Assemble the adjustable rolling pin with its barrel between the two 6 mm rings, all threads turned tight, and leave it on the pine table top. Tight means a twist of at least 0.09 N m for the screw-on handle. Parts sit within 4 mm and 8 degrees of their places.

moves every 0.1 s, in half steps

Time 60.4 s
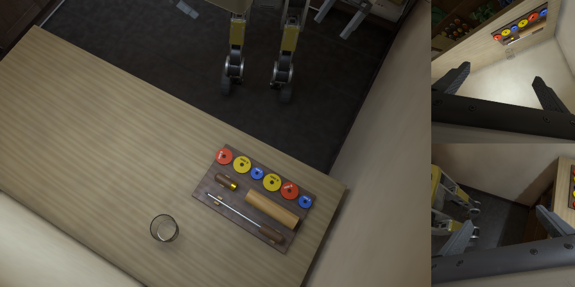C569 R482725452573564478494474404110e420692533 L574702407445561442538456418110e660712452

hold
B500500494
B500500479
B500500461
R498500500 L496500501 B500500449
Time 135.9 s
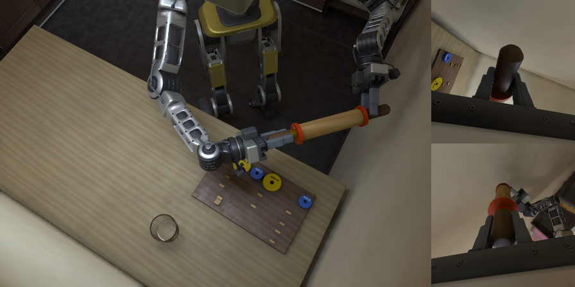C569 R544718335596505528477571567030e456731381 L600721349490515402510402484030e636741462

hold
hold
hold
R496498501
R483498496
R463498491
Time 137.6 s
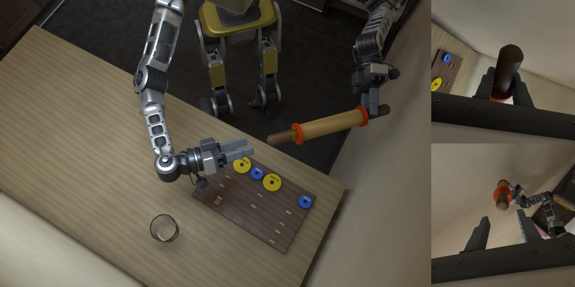C569 R518717328596504528477570568048e447726382 L600721349491514401510402485030e636742462

B500500494
B500500484
B500500473
L496496499 B500500462
R496500501 B500500452
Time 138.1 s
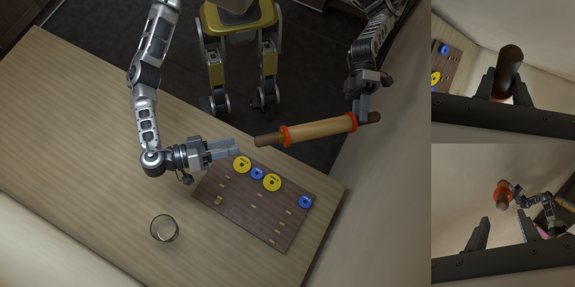C569 R507717328598504520483570569048e440726387 L590721343483514402509402484030e634742452

R496500501500502500500 L498496500497500505500 B500500443
L498496500 B500500436
B500500430
L498498500499502504500 B500500426
B500500423
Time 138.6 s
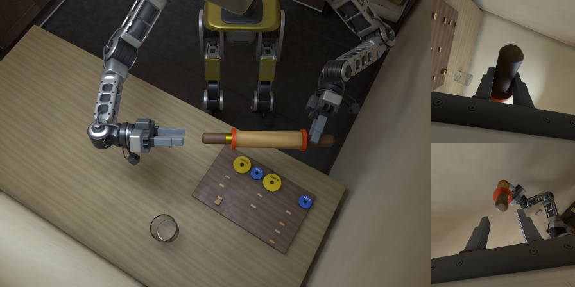C569 R470717336600504494501570571048e420726410 L554721329459513410506402483030e625742424

L500496502499500504500 B500500422
B500500423
B500500426
B500500430
B500500436
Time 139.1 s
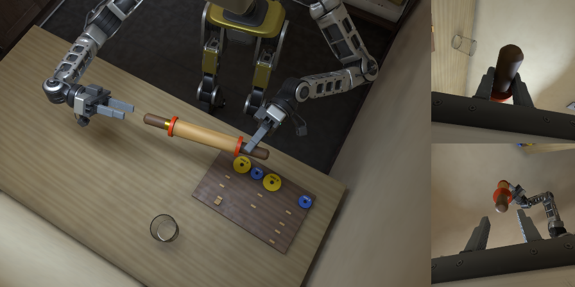C569 R436717353595504469520570568048e406726441 L515721325437513424501402482030e606742396

B500500443
B500500452
B500500461
L502498500 B500500472
R502498500 L504498499 B500500483
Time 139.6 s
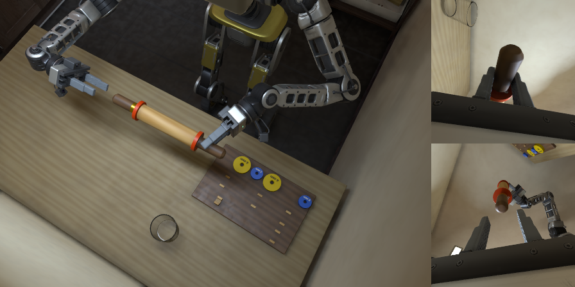C569 R414717371587504451532570564048e402726461 L487721328423513437498402482030e591742382

R503498497500498500500
hold
R502500500
L500496502
hold
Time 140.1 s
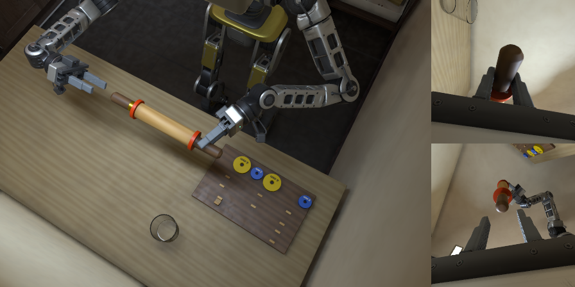C569 R413717373587504450533570563048e402726461 L485721328422513438497402482030e591742382

hold
L499502502
L487518507498504500500
L474536513495510497500
L461560516495516495500e484522508
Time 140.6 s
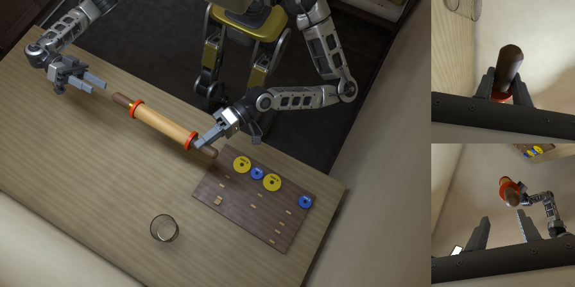C569 R413717373587504450533570563048e402726461 L481727330420514442493401485030e590743382

L450580523492520492500e472540520
L443592527491522490500e461550524
L443592527492522492500e461538518
L445590526492520492500e468520506
L449586525493518489500e467514500
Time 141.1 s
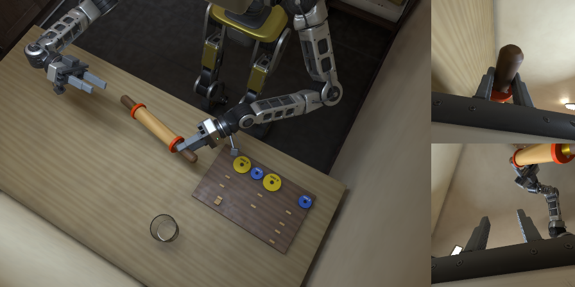C569 R413716373587504450533570563048e402726461 L466752337412519458479402498030e582752386

L462578520498514486500e470510497
L475568515506508482500e476504496
L490552509513500480500e479496491
L497542505521496478500e480492487
L502528500528494479500e479488481
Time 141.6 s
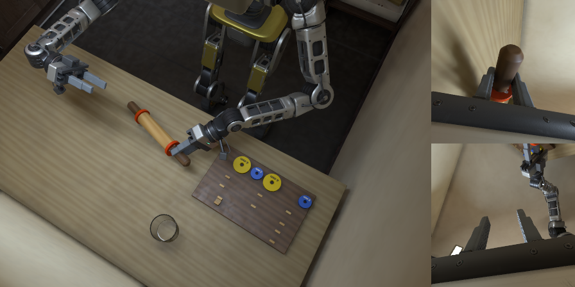C569 R413716373587504450533570563048e402726461 L461768339416541464460409489030e575752384

L504522499529496478500
L504520501529496476500e478472469
L504520501531496476500
L504518501531496476500
L504516501529496476500
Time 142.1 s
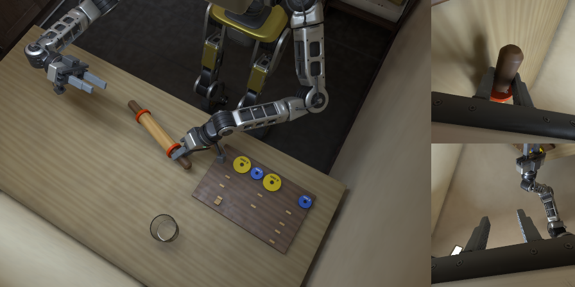C569 R413716373587504450533570563048e402726461 L462774339430567476443427463030e569746377

L504518501529496476500
L504518501529496478500
L504520501529496478500
L502520501530498480500
L502520501527498483500
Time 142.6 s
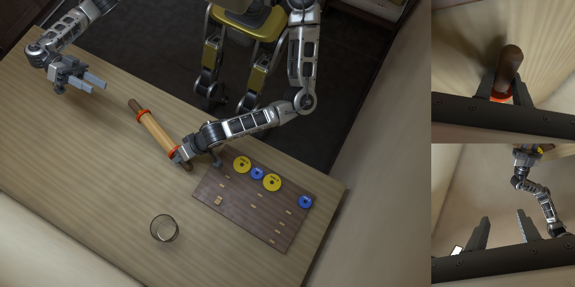C569 R413716373587504450533570563048e402726461 L463780340445584497432454443030e558742373

L502516500521498486500
L500510500512498491500
L500502500
hold
hold
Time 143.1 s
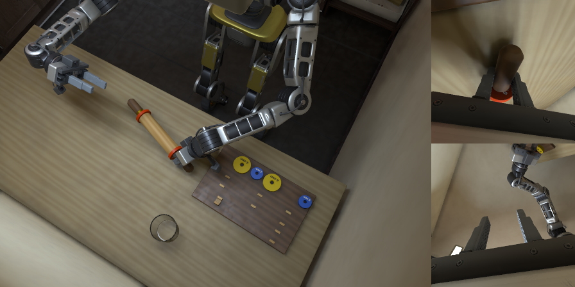C569 R413716373587504450533570563048e402726461 L463781340450586504430462439030e554740372

L500504498500500498513
hold
hold
L500500500498498499500
L502496500
